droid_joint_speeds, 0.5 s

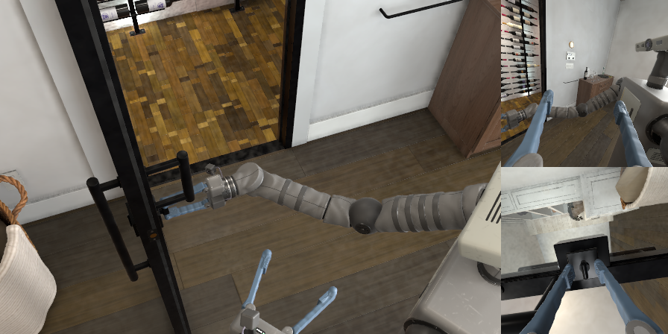R joints 48 -16 -6 44 -114 52 -8, 769 167 995, 50 86 0, 0 0 -100, 42. L joints 28 44 32 128 -77 103 -47, 309 243 1306, 10 -99 -7, -99 -10 -2, 124. Camera 121 624 2224, 36 -46 -81, -79 -61 0

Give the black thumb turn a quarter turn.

[0.05, -0.02, 0.02, -0.10, 0.04, -0.01, -0.07, 0.98, 0.00, 0.00, 0.00, 0.00, 0.00, 0.00, 0.00, 0.00]
